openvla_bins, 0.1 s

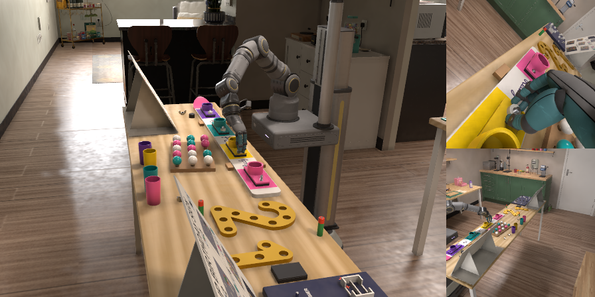R 59 1 1514, 3 94 35, 26 33 -91, 15, tips 12 24 104, 18 52 106, 3 52 105. Base. Camera 589, 2 -93 -36

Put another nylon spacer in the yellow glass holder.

128 122 126 128 128 128 76 128 126 128 127 131 127 128 131 128 128 128 128
